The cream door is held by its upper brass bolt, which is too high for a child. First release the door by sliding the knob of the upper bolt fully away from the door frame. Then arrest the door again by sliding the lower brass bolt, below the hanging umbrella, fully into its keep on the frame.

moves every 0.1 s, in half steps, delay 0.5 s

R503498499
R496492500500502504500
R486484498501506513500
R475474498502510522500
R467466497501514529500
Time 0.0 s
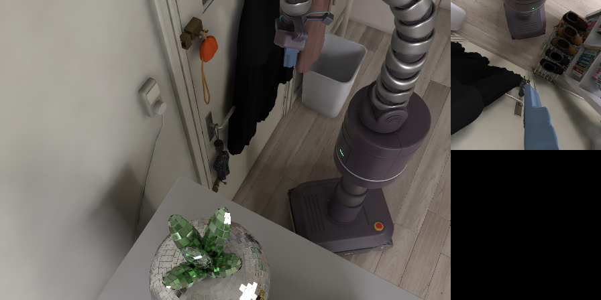C561 R531764467500600500512500401116e587690469

R460460498503516534500
R460458498503518536500
R460460498503518536500
R459462500504516536500
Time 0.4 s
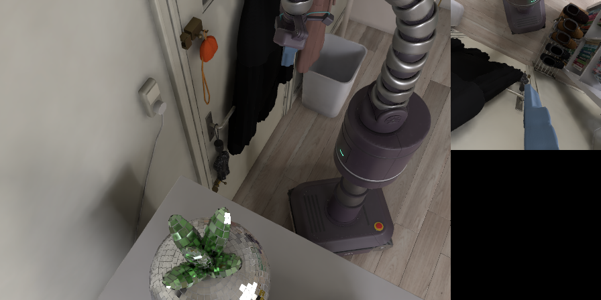C561 R528763467494600500508501400116e589689469

R457458499506516537500
R460458498507516535500
R460460498505516535500
R459458500507516535500
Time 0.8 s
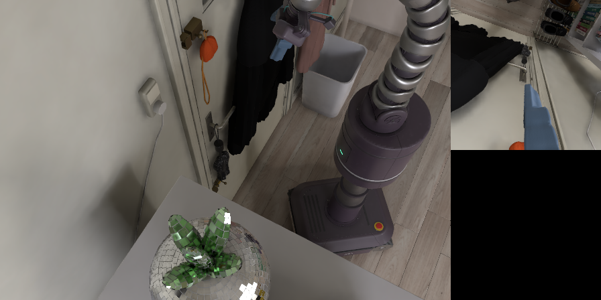C561 R519754467471596504495503400116e598688465

R461456501507516535500
R461456501508516538500
R460458503509516536500
R460458503510516534500
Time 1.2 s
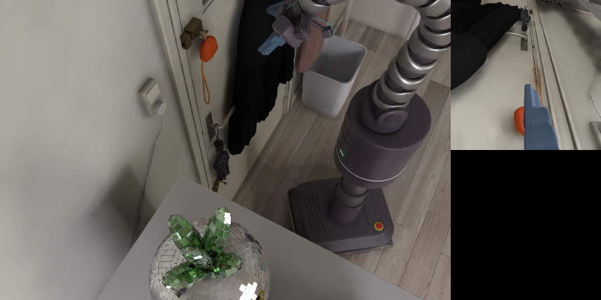C561 R511747466451586512484505401116e606688458

R460458503510516534500
R462458504511516535500
R466460503510514532500
R471464501508512527500
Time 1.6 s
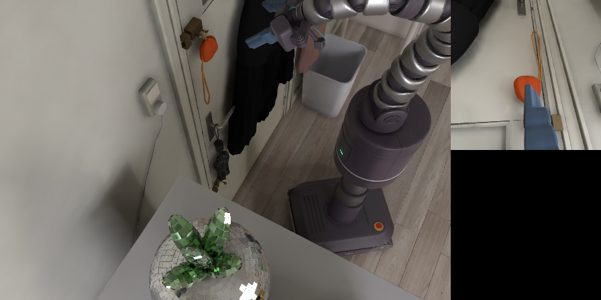C561 R500737466432569526469505405116e611691447

R478470502508510523500
R486480503506506516500
R495488502502502510500
R499492502
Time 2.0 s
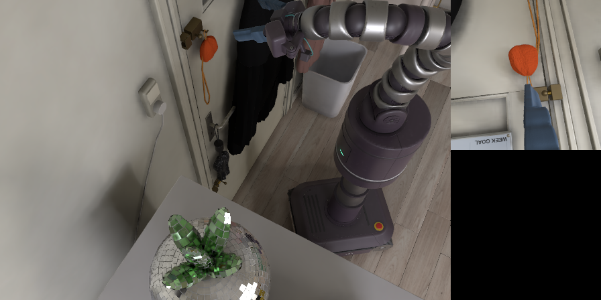C561 R492729466423551538458503409116e611698433

hold
hold
hold
hold
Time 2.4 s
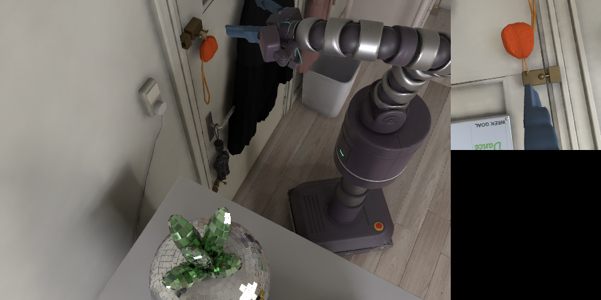C561 R487724466419536547450501413116e608705423

R505494504
hold
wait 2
R480506496
R454516490
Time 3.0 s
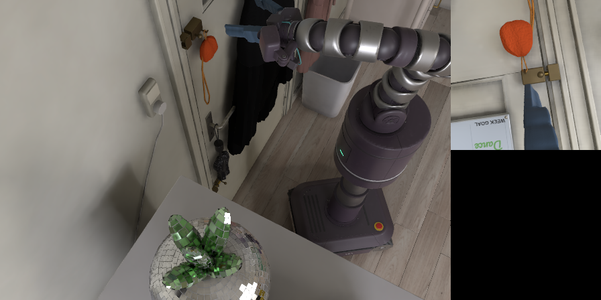C561 R486723466418534547450500413116e608706423

R434524486
R431528484
R444524490
R464514494
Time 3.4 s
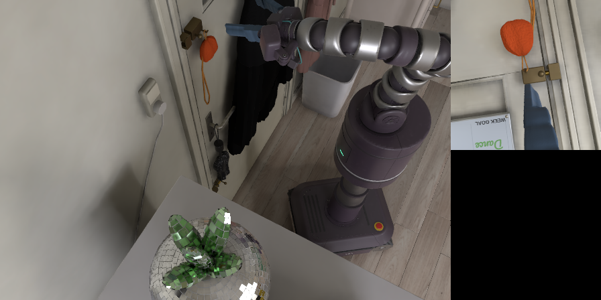C561 R486723467418534547450500413116e608705423

R484504498
hold
hold
hold
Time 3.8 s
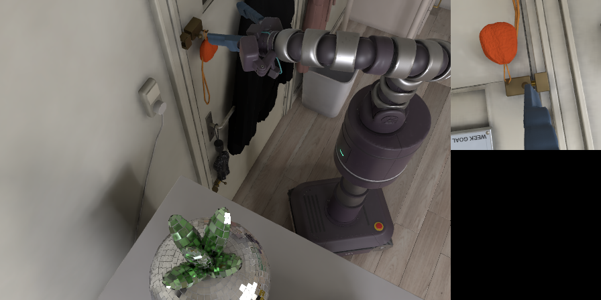C561 R472729463419535547450501414116e596708421

R491508511
R481518520
R478516521
R487506516
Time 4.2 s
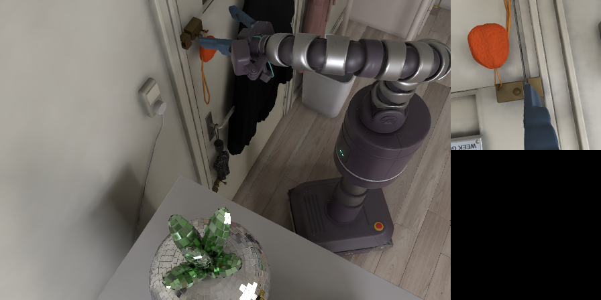C561 R469730462419534547450500413116e591709420

R496500514
R505498513
R509496515
R512498518
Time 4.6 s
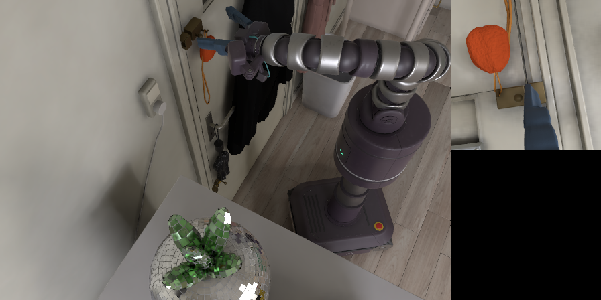C561 R466733465419535547450500413116e588710421

R515498521
R516498524
R514498523500502500500
R512498522
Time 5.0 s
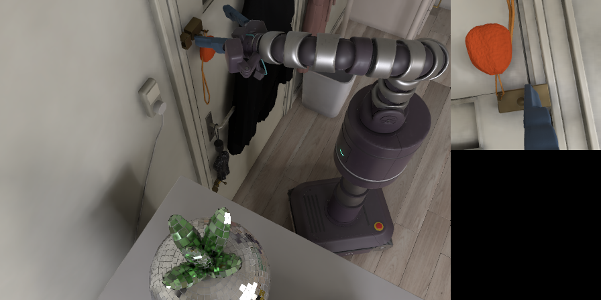C561 R464734467418534546451500413116e587710423

R511498520
R508498518
R511498522
R512498524
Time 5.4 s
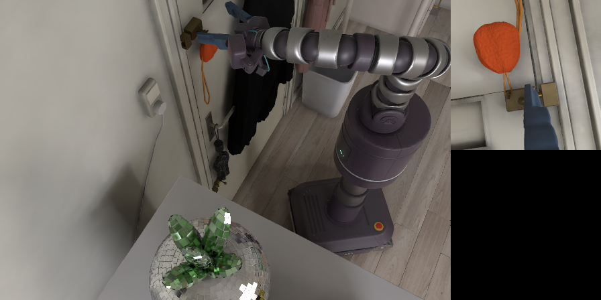C561 R466733471418534546451500413116e588709424

hold
hold
R506498516
R501498507
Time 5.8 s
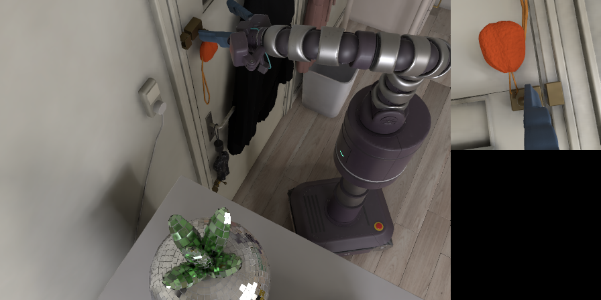C561 R467734472418534546451500413116e590708426

R498498499
R500498494
R510494487
R525488480
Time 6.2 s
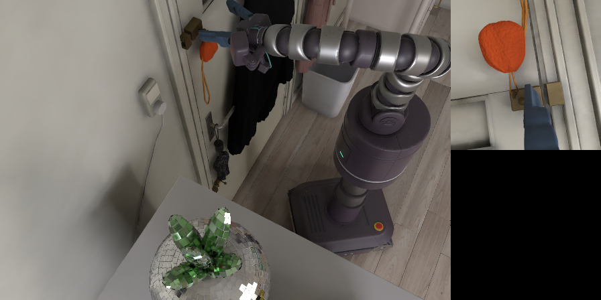C561 R467734472417534545452500412116e590707427

R545492465497500497500
R558502455495500491500e545502475
R561510447496500490500e546504473
R557512450494502489500
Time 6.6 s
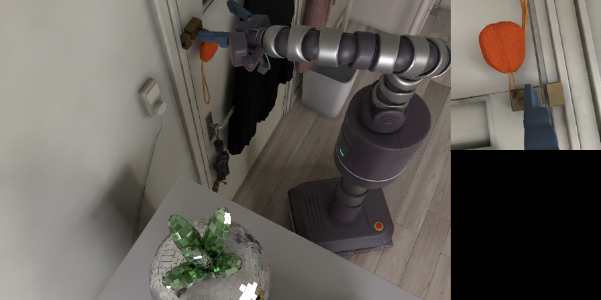C561 R467734472419534547450500413116e589709425

R547512461493502491500
R530508474495500491500
R518506488
hold
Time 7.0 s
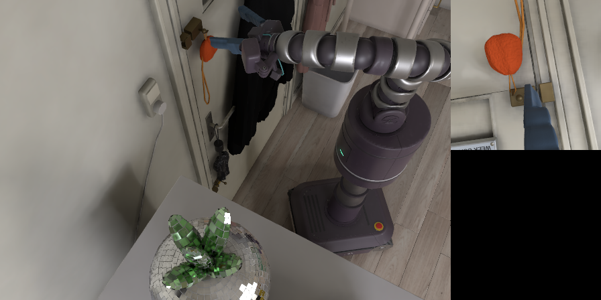C561 R477733463419537546451500413116e597709421

hold
hold
hold
hold
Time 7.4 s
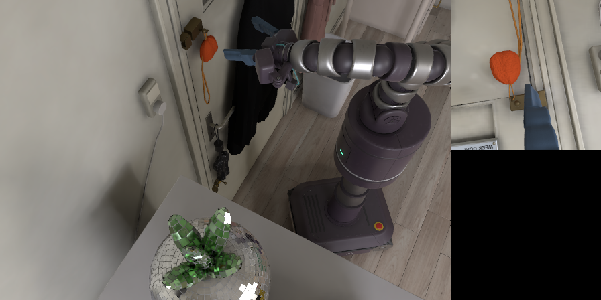C561 R485736455421542545450500413116e605710417

R503502503
R503508503e500512500
R502518501e500524500
R502530501e500534500
R501540503e501540498
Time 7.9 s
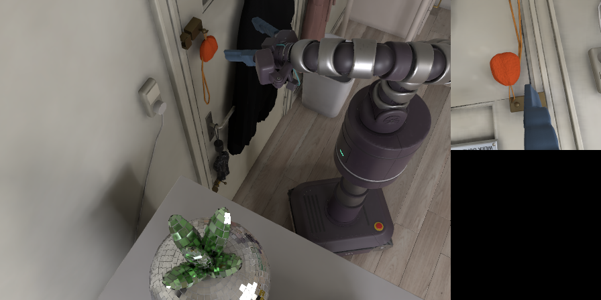C561 R485736455422544545450500413116e605709418

R503548503e501546498
R503546503e503546499
R502540501e502542501
R502534501e500538500
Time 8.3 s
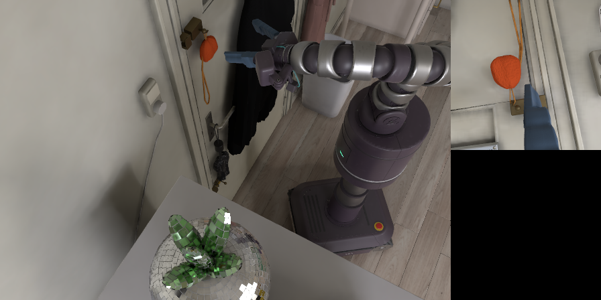C561 R485739455422544545450500413116e605712417

R502532501e500538500
R502536501e500540500
R502538501e500540500
R503538503e502540501
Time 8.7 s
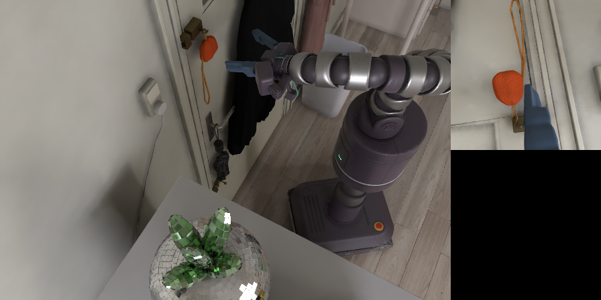C561 R485749455422544545450500413116e605721417

R503536503e502538501
R502534501e500538500
R502536501e500540500
R502536501e499540502
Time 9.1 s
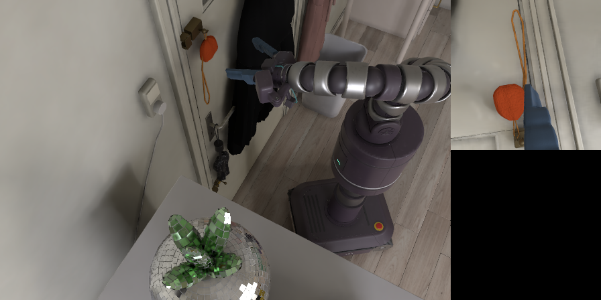C561 R485758455422544545450500413116e605730417

R503538503e501542503
R503542503e500544500
R503540503e500544500
R502538501e500542500
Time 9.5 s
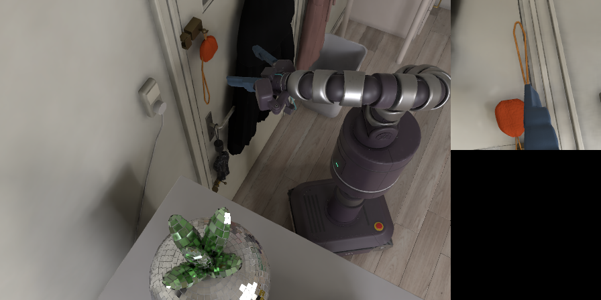C561 R485767455422544545450500413116e605739417

R502532501e499538502
R501522503e498530504
R501510503
hold
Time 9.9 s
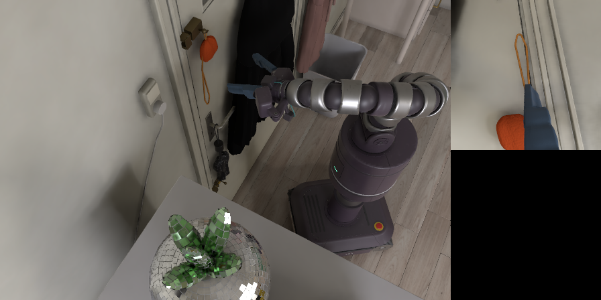C561 R485776455422544545450500413116e605748417

hold
hold
R503498503
hold
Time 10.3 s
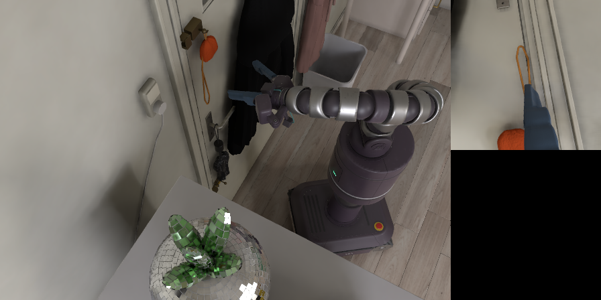C561 R485783455422544545450500413116e605756417

R503512503500500500460
R502536501498500499460
R502564501497500497460
R503588499498500495460
R504604502497500492460
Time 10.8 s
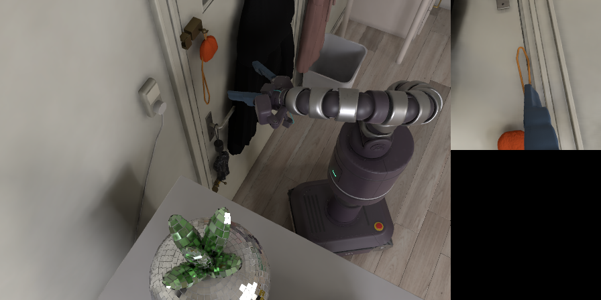C561 R485784455422544545450500413116e605756417

R503604499494500493479
R506608502495500491500
R503606499497500492500
R504608500495500491500
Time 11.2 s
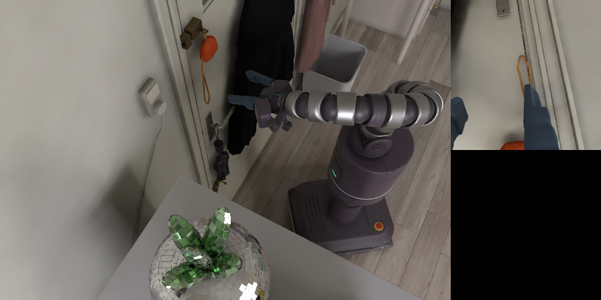C561 R485791455422545544450500413082e605759416

R503606499495500491500
R504606502495500491500
R503606499494500493500
R506606500496500494500
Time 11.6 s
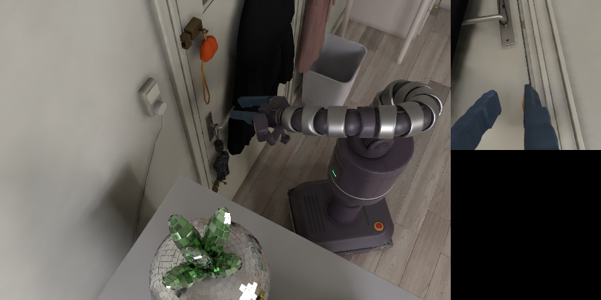C561 R485812455424548543450500413040e602768413

R504604500496500494500
R504606502496500494500
R503604499496500494500
R504602502
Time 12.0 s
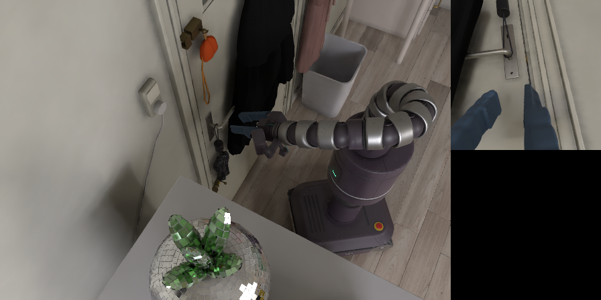C561 R485839455427553542450500413040e597778410

R506606502
R503604499497498497500
R504604502
R505604504
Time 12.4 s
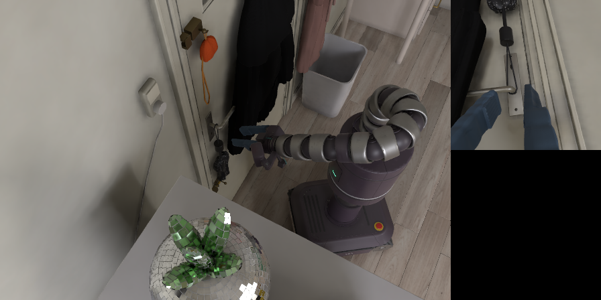C561 R485860454428556542450500414040e590790404

R503604503
R500604504
R500604506498500499500
R497602507500498500500e476590501
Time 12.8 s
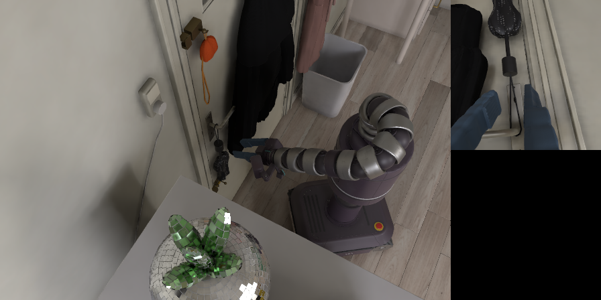C561 R485887454429557541450500413040e583808398

R496602509e449566507
R488592508e443556513
R486590507501496503500e420546515
R482586506503494503500e398542521
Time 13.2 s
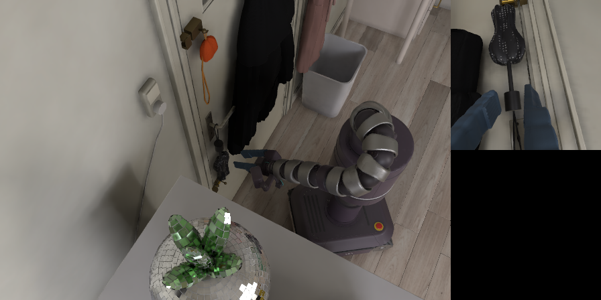C561 R485907455429558541450500414040e578830393

R492598518e397548533
R491602518497500503500
R490606513497498503500
R491598516498498504500
